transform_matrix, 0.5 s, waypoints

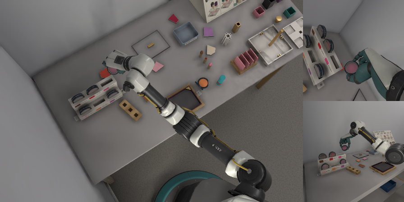R 708 -381 152, 19 -7 -98, 98 5 19, 33, tips 16 14 124, 15 78 125, 6 45 63, -10 43 56, -22 41 51. Base. Camera 353 47 1485, 10 -27 -96, -90 -44 3
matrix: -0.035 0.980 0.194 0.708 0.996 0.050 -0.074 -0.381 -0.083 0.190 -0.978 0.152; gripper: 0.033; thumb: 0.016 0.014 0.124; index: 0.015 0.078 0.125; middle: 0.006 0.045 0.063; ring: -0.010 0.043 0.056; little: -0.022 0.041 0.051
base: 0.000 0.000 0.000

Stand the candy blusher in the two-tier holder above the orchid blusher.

matrix: -0.357 0.898 0.259 0.701 0.891 0.410 -0.195 -0.356 -0.281 0.161 -0.946 0.162; gripper: 0.017; thumb: 0.017 0.030 0.122; index: 0.017 0.063 0.123
